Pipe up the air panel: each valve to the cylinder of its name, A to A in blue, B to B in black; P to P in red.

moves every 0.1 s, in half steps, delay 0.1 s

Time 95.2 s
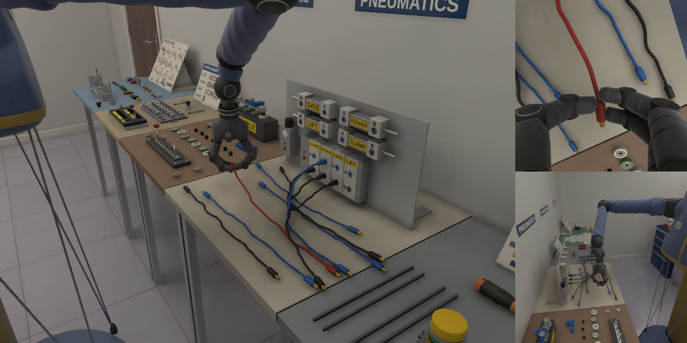C525 R477634542500600504400499510005t500484658i515506661m485516661e505497448

R502460500500538500500
R504462501498538500500
R505462503498538500500e501484496
R509464506500538500500
R513462507500538500500
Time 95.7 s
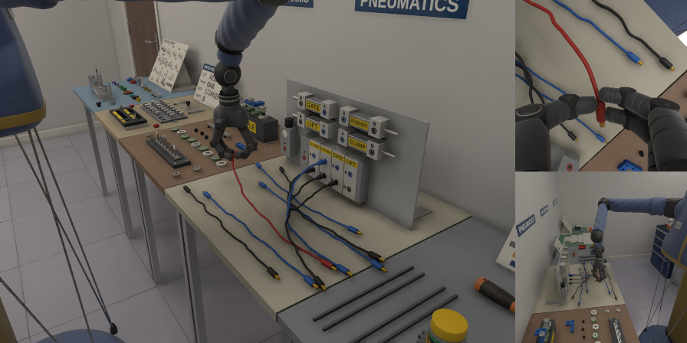C525 R479624542502600504411500545005t500484658i515506661m485516661e505493446

R517466508498538502500t500508496i500493496
R520472510498538502500
R526478512498538500500t500509495i500492495e501492504
R530482514500538500500t500506497i500494496m500493497
R530488514500538500500t500504498i500496497m500494497
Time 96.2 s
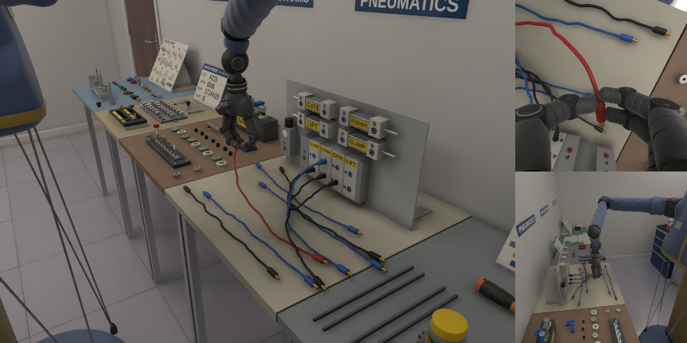C525 R486617545502600503432499574005t500484658i515506661m485516661e505490446

R534496515498536500500
R547498522500530500500
R561504531500522498500e502504521
R576514536e501504533
R586524540t500505498i500495497
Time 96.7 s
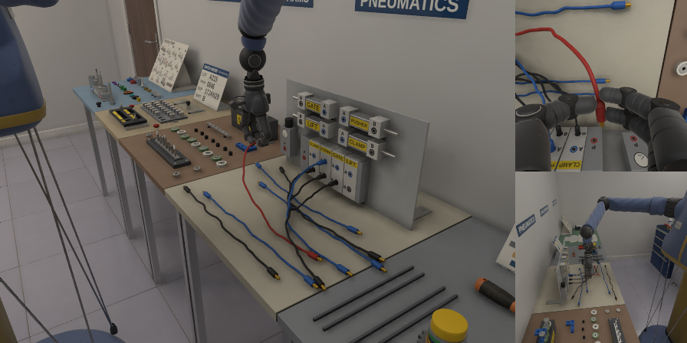C525 R499618551503600502455500589005t500483659i515506661m485516661e505491450

R585538536500500500500
R576552530t500506497i500494496m500493497
R557558522t500507497e497536532
R538558514t500508496i500493495m500492496e497532526
R525548507t500509496i500492495m500491496e496530518
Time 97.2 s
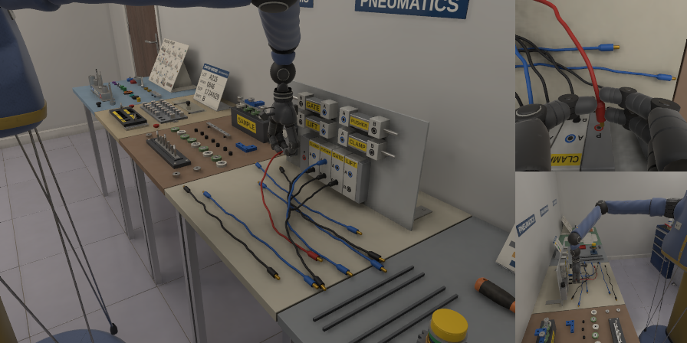C525 R520631559502600501455499589005t500483658i515506661m485516661e505497460

R514536503t500509495m500490495e497526514
R505520503e498516510
Rt500508496i500493496m500492496
R498496500t500505498i500495497m500494497
Rt500504498
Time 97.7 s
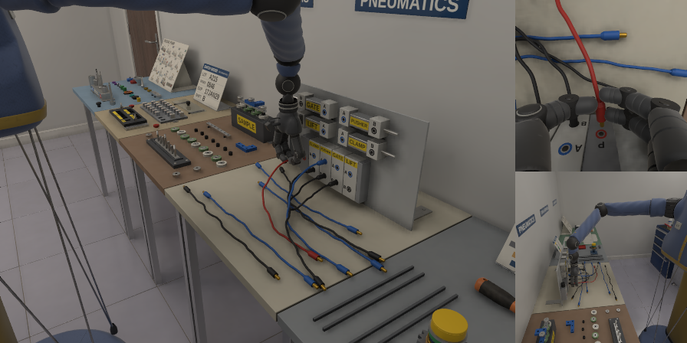C525 R523638559502600502455500589005t500484658i515506661m485516661e504502464

R498496500500502498500
R503498505503504496500
R510498510505506495500
R512498511505508495500
R509498508503508495500
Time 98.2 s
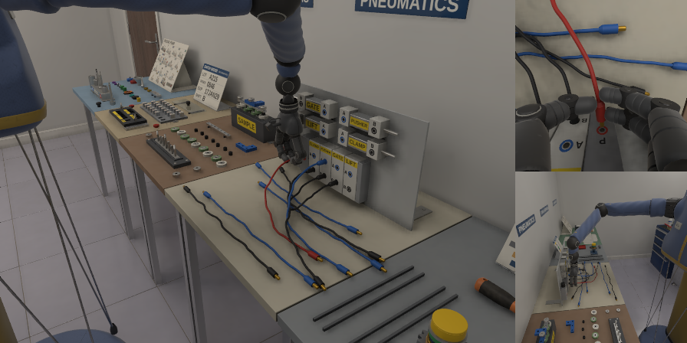C525 R525638561505600504458499591005t500483659i515506661m485516661e504502463

R505500507
R503502507
R503502505
R504502503
R504500503
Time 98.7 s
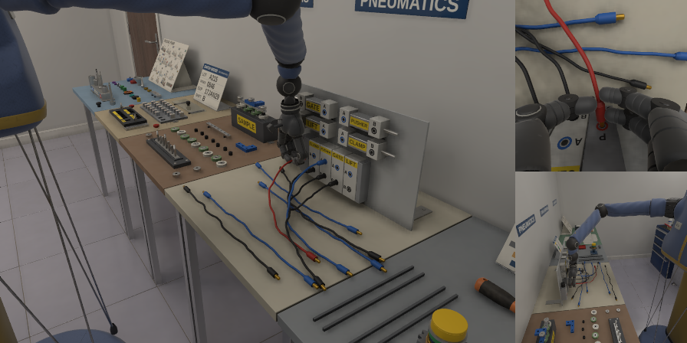C525 R527640562507600505460499592005t500483659i515506661m485516661e504503464

R505496505
hold
hold
Rt500506498
Rt500506497i500494496m500493496
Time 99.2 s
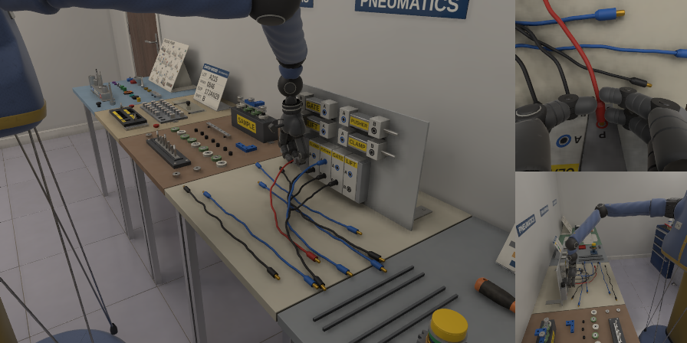C525 R528640563507600505460499592005t500483658i515506661m485516661e504504464

Rt500507497i500493496
Rt500510496i500492495m500491496
R500496500500498498500t500514492i500488492m500487493
R500496500500496498500t500516491i500486491m500485492
R502496502498494498500
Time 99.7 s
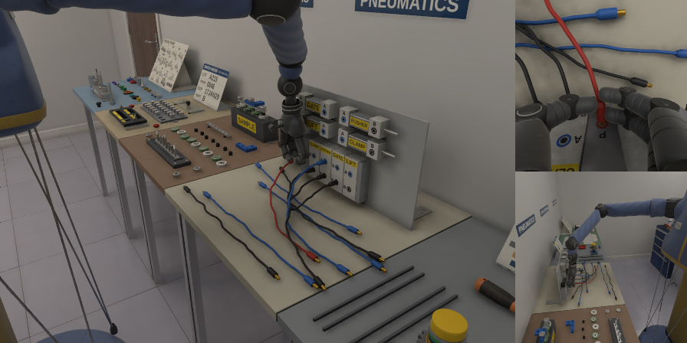C525 R528640562508600505459499591003t500484658i515505661m485515661e504504464

R503496505499492496500
R509496508
R512494511m500485492
R512496511
R514494513
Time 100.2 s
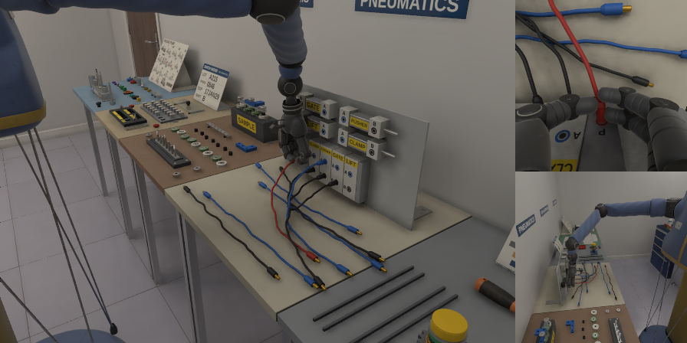C525 R530640563509599505455500590003t500484658i515505661m485515661e504503465

R516494513
R518494514
hold
R510492510
R505492507
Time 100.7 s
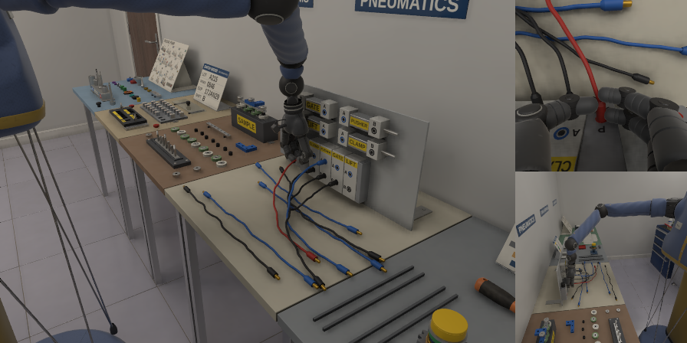C525 R531640564510599505455500590003t500485658i515505661m485515661e504504466

R500494502
R496494499
R492494498
hold
Rt500513493i500489493m500487493
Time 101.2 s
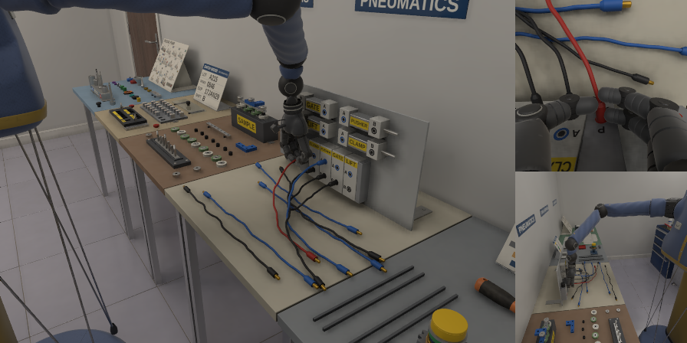C525 R530640564510599505456500590003t500485658i515505661m485515661e504504465

hold
Rt500514492i500488492m500486493
Rt500516491i500486491m500485492
Rt500514492i500489492m500487493
R496496499t500505496i500501496m500495496e500498510
Rt500494501i500513499m500505499
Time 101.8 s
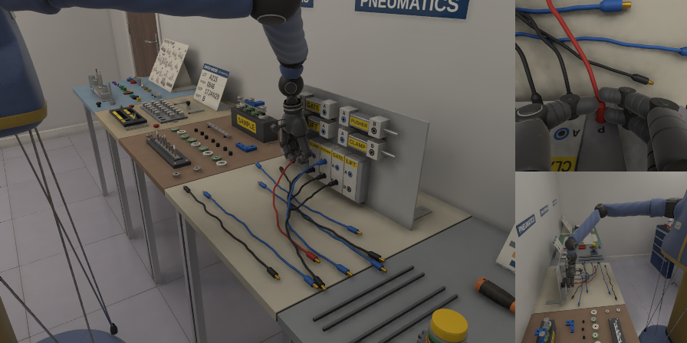C525 R530640564509599505456500590003t500485658i515505661m485515661e504503465

Rt500490502i500517499m500508499
R494496499t500490502i500516500m500509500
R494496499t500494500i500509500m500506500
R493488496t500499499i500503500m500502500
R489474496
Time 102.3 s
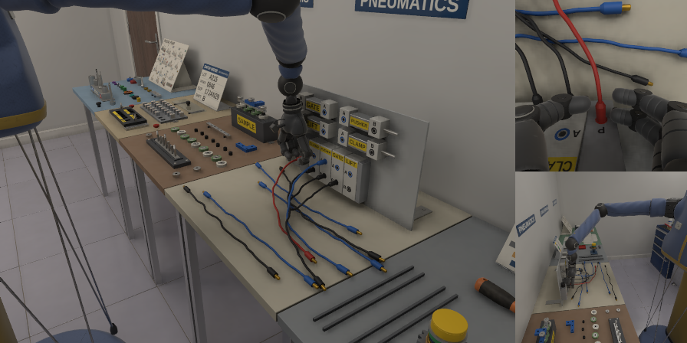C525 R530639563510599505455500590027t500475659i515524660m485524660e504502465

R471462492500492500500i500499500
R448460487500478502500
R428466483500468502500
R416478483498464502500e501482476
R412486482498462502500e501486486
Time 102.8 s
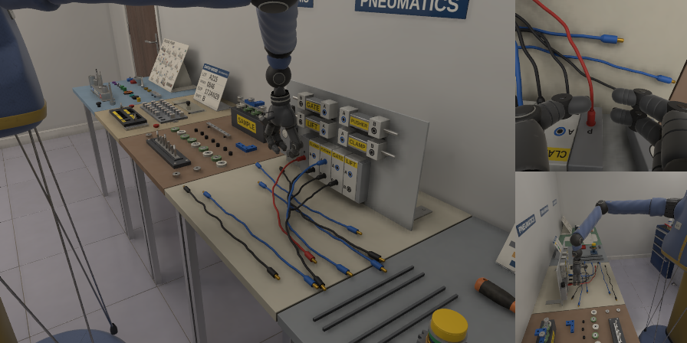C525 R517631560508599507441500580026t500475659i515523660m485524660e505497459

R411488484498462502500e501488486
R412490482498464502500e501492486
R414482482500464502500e501486484
R414480482500464502500
R412472482498462502500
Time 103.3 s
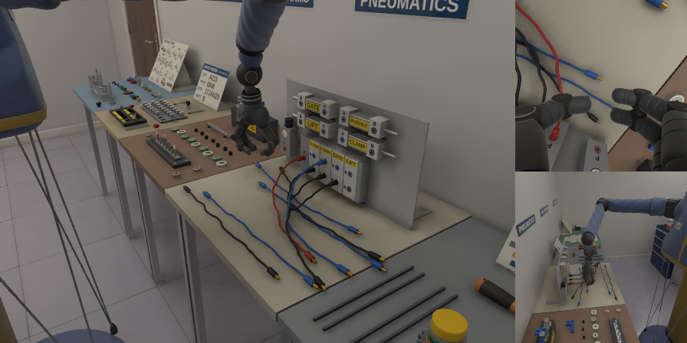C525 R494628555505600508417500555026t500475659i515523660m485524660e505493455

R414468482498462502500
R418468483498462502500
R418464483498462502500e500480502
R420464483498464502500e499476504
R418466483498464502500e500478508
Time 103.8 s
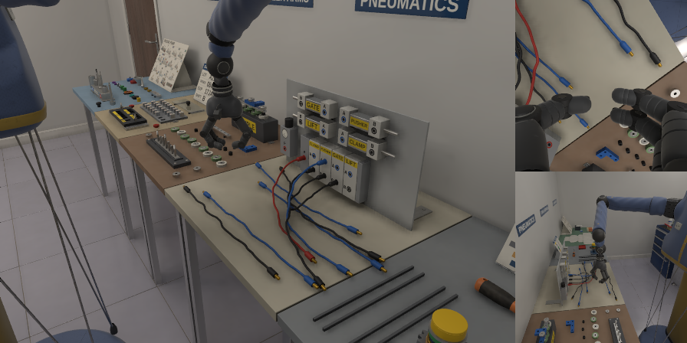C525 R472619551502600508403500523026t500475659i515523660m485524660e505488454

R416470483498464502500e500482508
R416480483498462502500
R416508481498462502500
R428532485498462502500
R443558490498464500500
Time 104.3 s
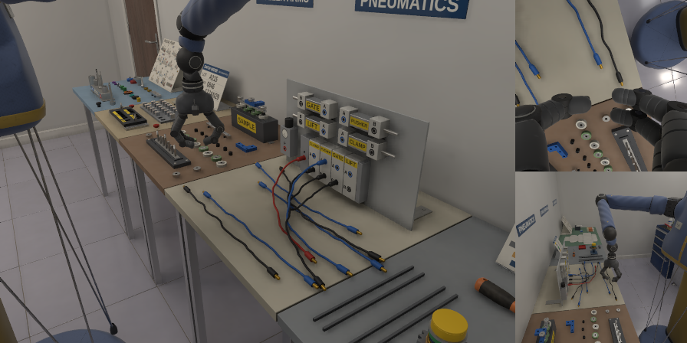C525 R450617546499600507401500487026t500475659i515523660m485524660e505485459

R460574494498464500500e501552527
R474580497500464500500e499554516
R482582496500464500500e498554512
R484576497500466500500e496554509
R486566497500472500500e494548511
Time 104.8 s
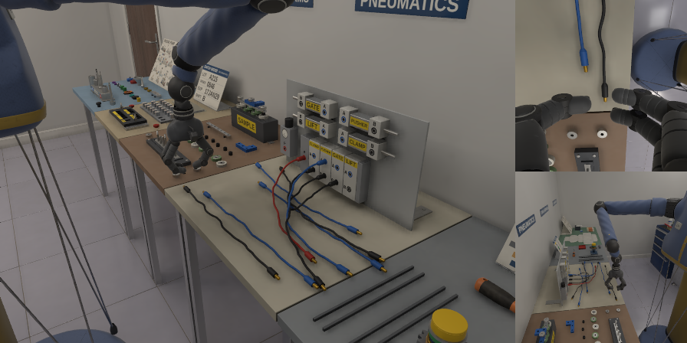C525 R442638544497600505411500455026t500475659i515523660m485524660e504498468

R488556500500482500500
R490534500500490500500
R494514501
hold
hold
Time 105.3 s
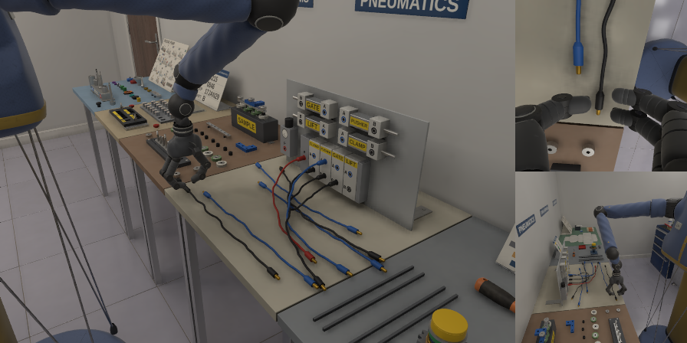C525 R440649544497600504417499444026t500475659i515523660m485524660e503507471

R498518500500506498500t500504500i500496500m500496500
R498538500500508498500m500495500
R496540499500506500500t500504500i500495500m500495500
R500528502t500503500i500495500m500495500
R498514502t500503500i500496500m500495500
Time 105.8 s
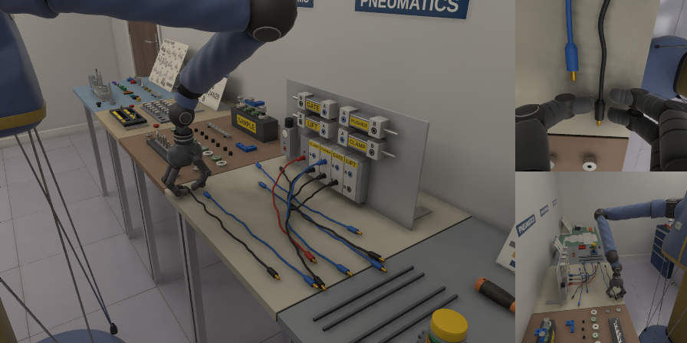C525 R440656544497600504415500447017t500479659i515519660m485519660e503512471

R498502502502500498500t500503500i500495500m500495500
Rt500503500i500496501m500495500
Rt500498500i500496501m500500499
Rt500498500i500496501m500501500
Ri500496501
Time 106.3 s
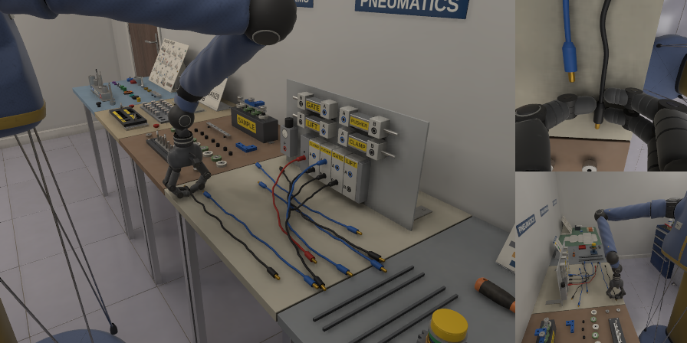C525 R440657544498600505415501447010t500481659i515512659m485515660e502514471

Ri500496501
Ri500496501
Ri500496501
Ri500496501
Ri500496501
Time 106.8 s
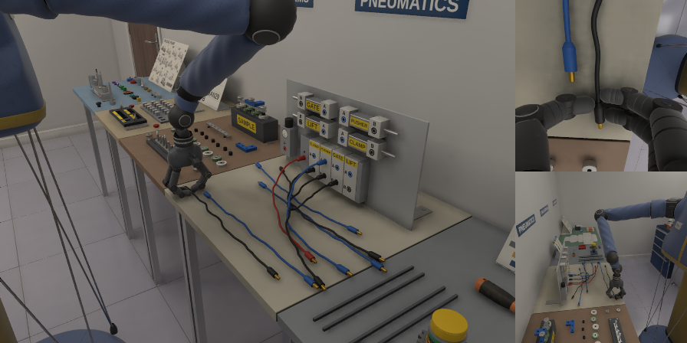C525 R440657544498600505415501448009t500480659i515507660m485516660e502514471

Rt500503499i500499500m500498499
Rt500507497i500498498m500495498
R498498500t500510496i500496497m500493497
R498484500t500510496i500495497m500492497e503484496
R500466498500502500500t500507497i500495498m500493497
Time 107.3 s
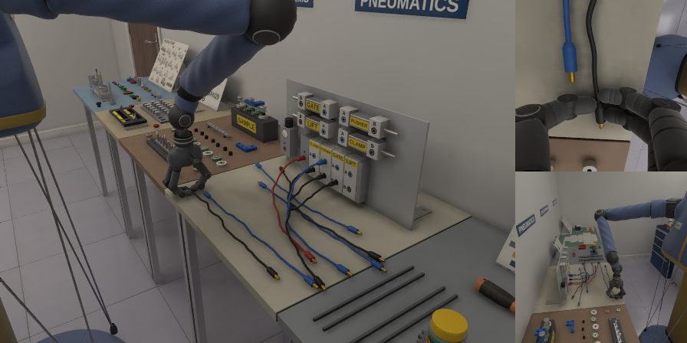C525 R440657544498600505415501448005t500483658i515506659m485515660e502514471

R506452491498512502500t500504498i500497499m500495498
R512450480497524504500t500504499
R524456472497534504500t500504498
R530466465497536505500
R534474464497538505500t500505498i500496498
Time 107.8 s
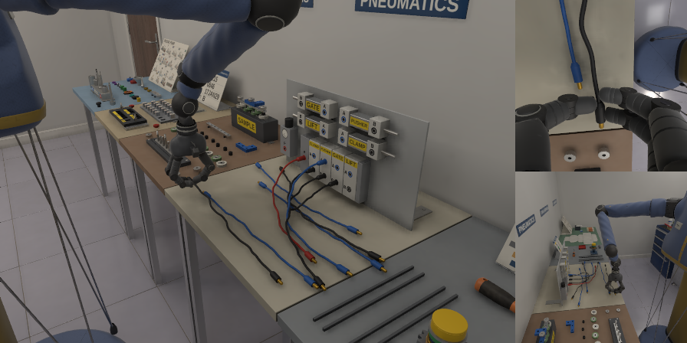C525 R444646539496600504406498465005t500483658i515506660m485515661e504506463

R535478460497538505500e501484427
R535484460497538505500e501482427
R535486460497538505500
R537488459499538506500
R537488459499538506500
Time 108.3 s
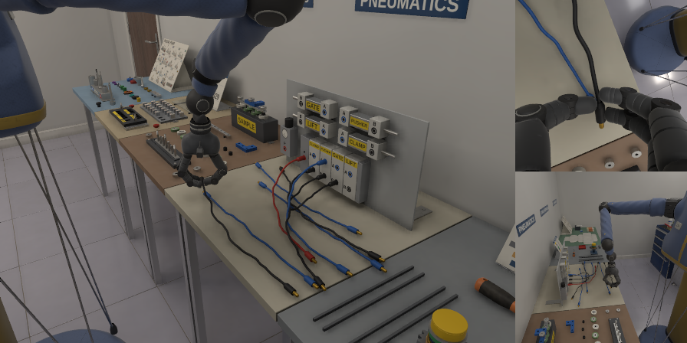C525 R454641528492600504400492501005t500483658i515506660m485515661e504502444

R538488457499538506500
R537488459501538506500
R539488461501538504500e484490421
R542486464501538504500
R545486468501538506500
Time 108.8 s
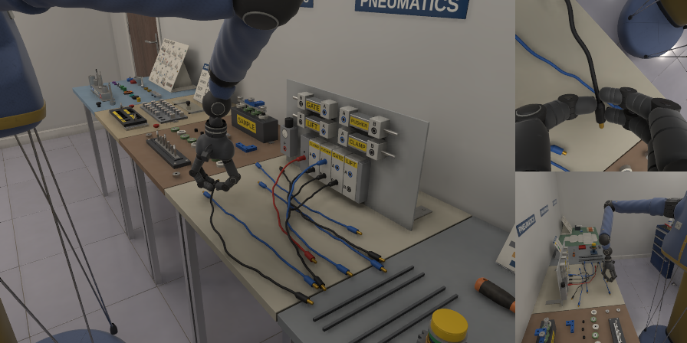C525 R465638517489599508408486536005t500483658i515506660m485515661e501500422

R547488471501538506500
R548488475503538505500
R551488480503538505500
R554488485503538505500
R553488489504538503500e484494460
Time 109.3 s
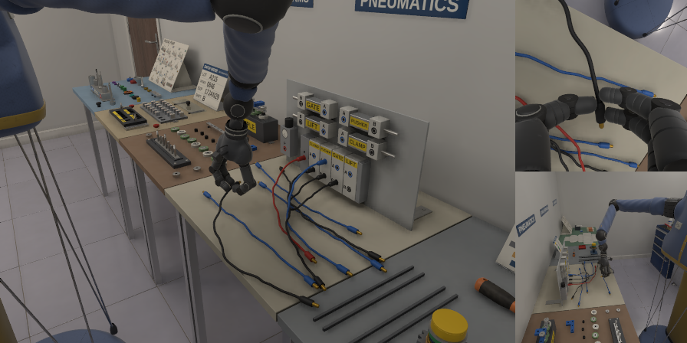C525 R479636510487598515427481566005t500483658i515506660m485515661e496499404

R553488492504538503500
R555488499504536503500
R563488501504532503500
R571486502504526503500
R589484504e502492502
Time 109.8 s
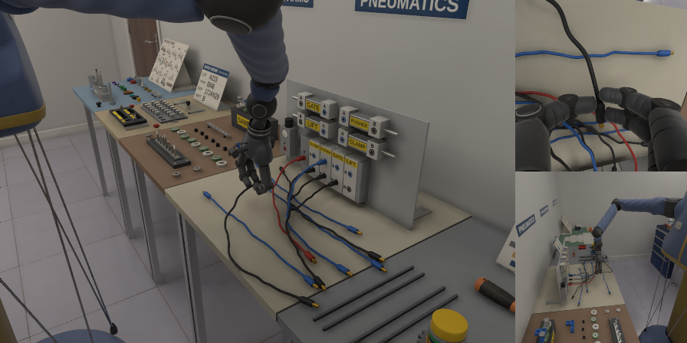C525 R496633509490597522453476585005t500483658i515506661m485515661e492498396

R599484504500504500500e509486518
R605482507e513492527
R605484507e512492531
R607484506e515494538
R607490506e515498544
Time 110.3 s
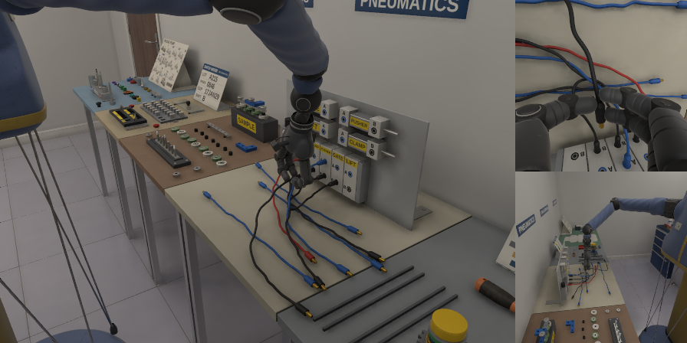C525 R524630510490597523457475587005t500483658i515506661m485515661e494496401

R601510506e518510553
R590532508e520522561
R570544508t500506497i500495497m500494497e515526556
R547552510i500494497m500493497e510532549
R527548506t500507496i500494496e506530538
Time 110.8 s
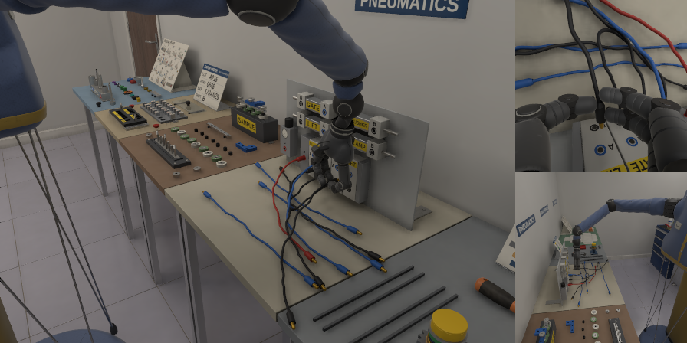C525 R548637511489597523457475587005t500483658i515506661m485515661e499498414

R514536503t500508496i500493496m500492496e505526527
R504520503t500509496m500491496e501516516
Rt500508496m500492496
Rt500505498i500496498m500494498
Rt500504499m500495498
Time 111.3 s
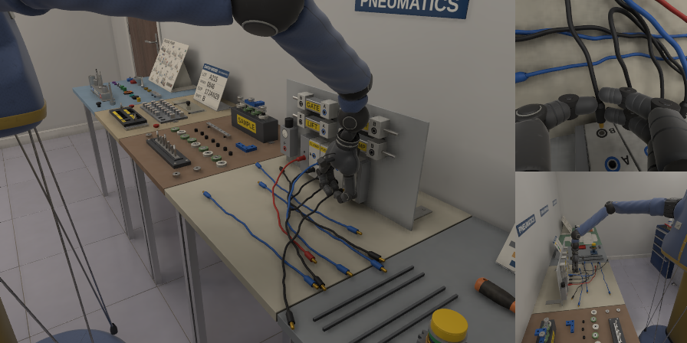C525 R552644512490597523457475587004t500484658i515506660m485515661e500502420

R498496502500502498500
R503498507500504498500
R508498510502506498500t500505498
R508498512502506498500
R506500509500506498500
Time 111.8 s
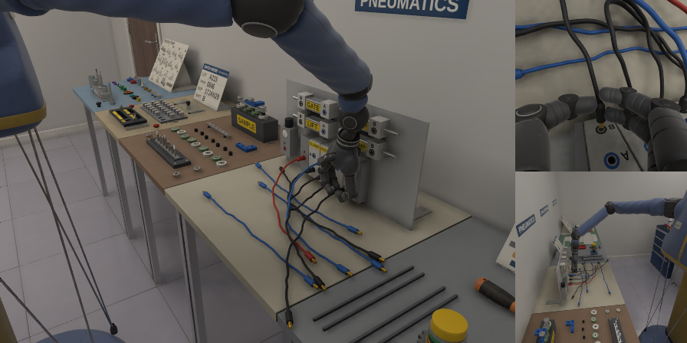C525 R554644514492597524459475588005t500483659i515506661m485515661e500503420

R505502507500504498500
R503502505
R501502504
R501502506
R503498507
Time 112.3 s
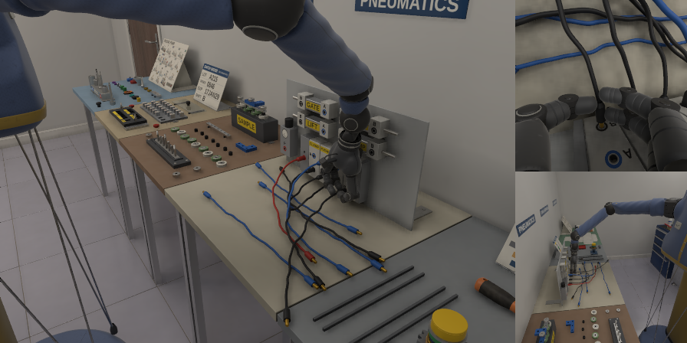C525 R555646515493597524461475589005t500483659i515506661m485515661e501504422

R505494505
R504494503
Rm500494497
Rt500506497i500495497
Rt500507496i500494496m500493496
Rt500509495i500492495m500491495
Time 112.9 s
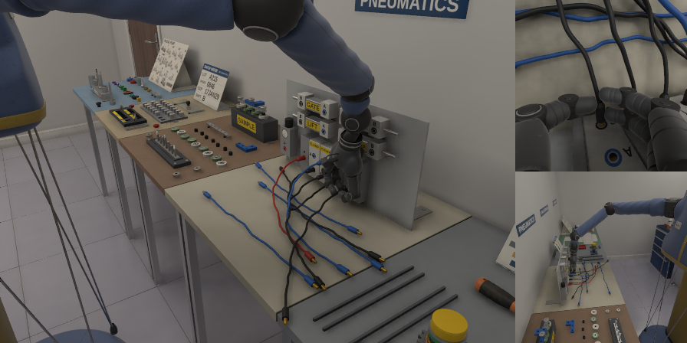C525 R556646516493597525461475589005t500483659i515506661m485515661e501505423

R500496502501498496500t500513493i500489493m500487494
R500496502501496494500t500516491i500487491m500485492
R502494502504496491500
R503494505504496491500t500516491i500487492
R507494506
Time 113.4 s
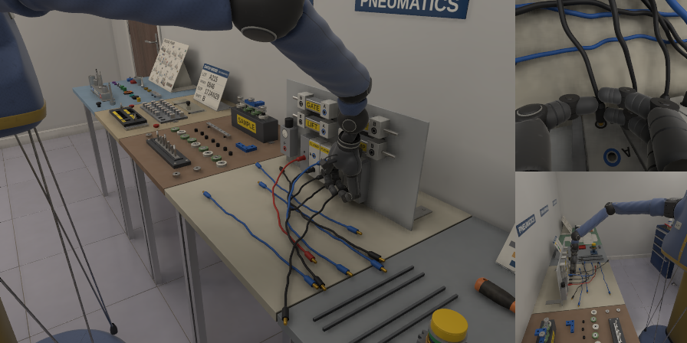C525 R557646516497597526458475587003t500485658i515505660m485515661e500505421

R513492509501498496500m500485492
R514492513
R514492513
R516490513
R518490514
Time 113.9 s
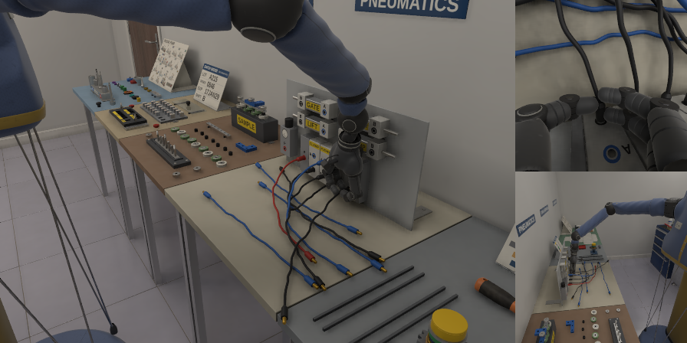C525 R558646516499597526456476587003t500485658i515505660m485514661e500505421

hold
R514490513
R505492507
R498492502
R494492501
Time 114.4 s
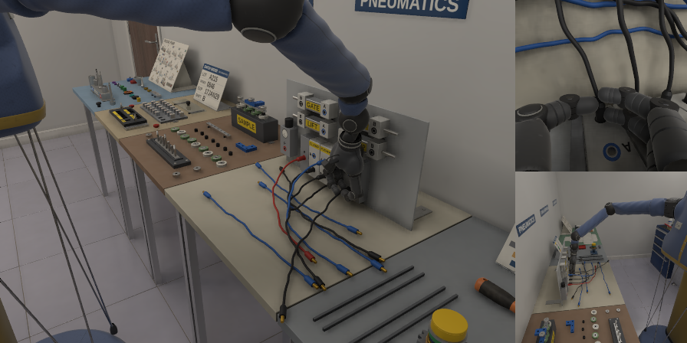C525 R559646517499596526456476587002t500485658i515505660m485514661e500505422

R492494498
hold
hold
R496494501t500514492i500489493m500487493
Rt500505496i500501497m500496496
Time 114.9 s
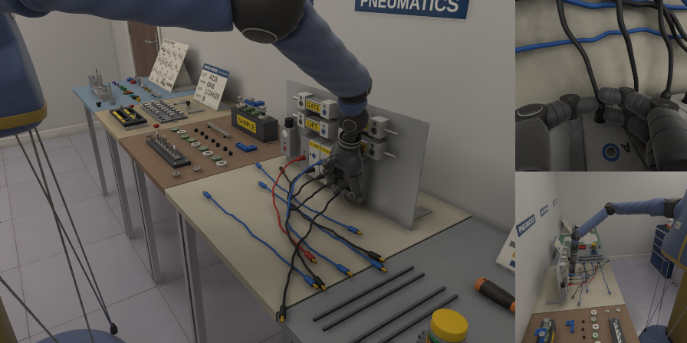C525 R558646517499596526456476586002t500485658i515505660m485514661e500505421

R496496501t500494500i500514499m500506498
Rt500490502i500517500m500509499
R494494499500500500500t500490502i500516500m500510500
R495490497t500494500i500508500m500506500
R493478493t500499499i500503500m500502500e501492496
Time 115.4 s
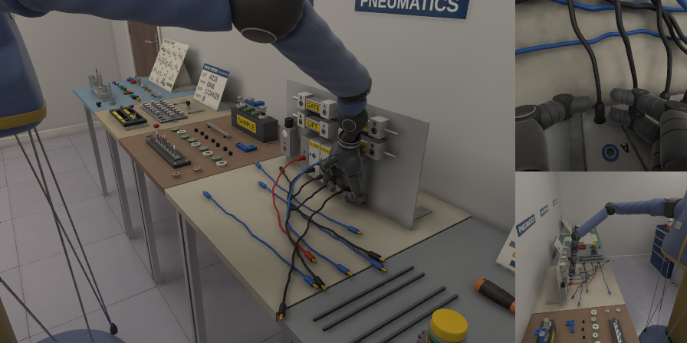C525 R558645517499596526456476586025t500475660i515523660m485523660e500505420

R486464489500498500500e499478487
R464452485498488500500
R442446482496474499500
R424450484494466499500
R412454490494462499500
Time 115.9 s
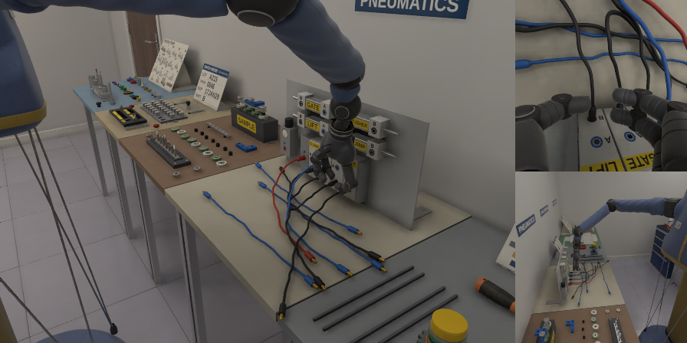C525 R549635513497597525445478581026t500475659i515524660m485524660e499498414

R405460497494462499500
R402464502494462499500e500474492
R402466510495462497500e500474502
R403468517495462497500e502478509
R403470523494460499500e508478520
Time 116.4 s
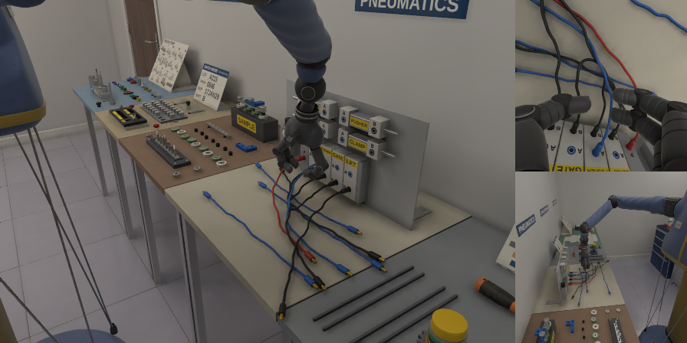C525 R524625514493598518420483558026t500475659i515524660m485524660e497490408

R403472525494460499500
R406466532496462497500
R402472529496462497500
R402470529497462495500e510478541
R404472529497462495500e511478545
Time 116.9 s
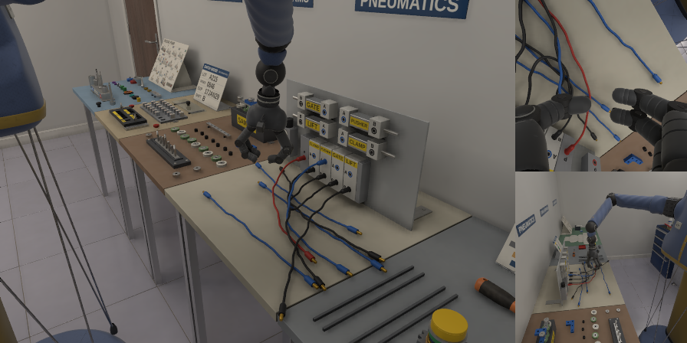C525 R499618521491599512404488526026t500475659i515524660m485524660e499485414

R404472531497462495500
R404478529497462495500
R404496529496462497500
R406516528499462496500e513508568
R419544524499462496500e513522568
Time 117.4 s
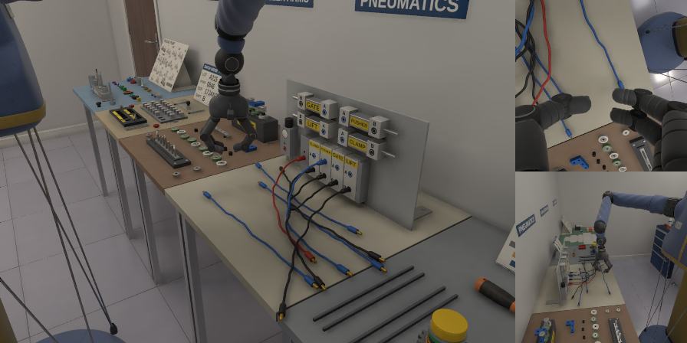C525 R473614529493600506401494490026t500475659i515524660m485524660e502481429

R439568520501464496500e509540563
R456586515501464496500
R469590510501462494500
R476586505503466495500e501554533
R479576504503470496500
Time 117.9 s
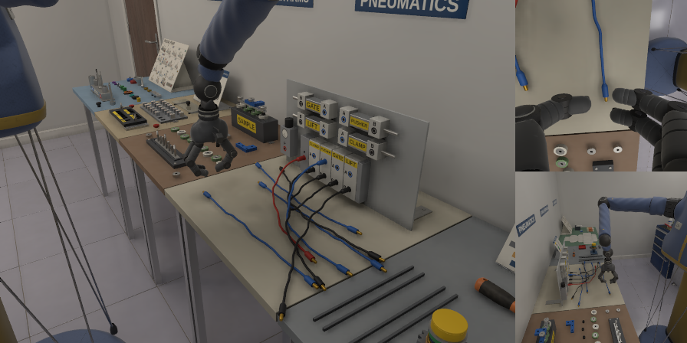C525 R460636533496600504410498456026t500475659i515524660m485524660e505491447

R483562505501480496500
R485548503500488498500
R491524502502494498500
hold
hold
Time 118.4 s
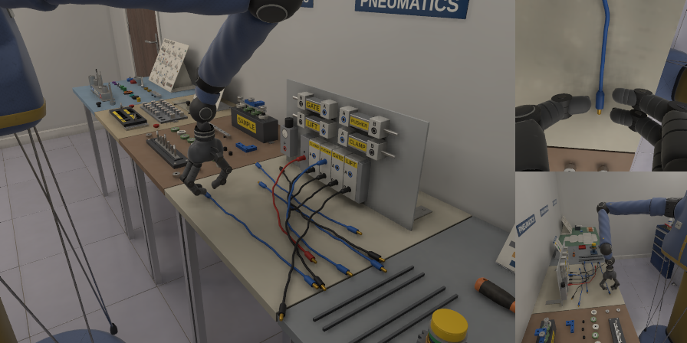C525 R458649534497600505417500444026t500475659i515524660m485524660e505501454

R500518500t500505500i500496500m500496500e497532487
R500538500t500506500i500495500e494556480
R498540498i500495500m500496500e493552484
R500526500500500500500t500503500i500495500m500496500
R498514502t500502500i500495500m500496500
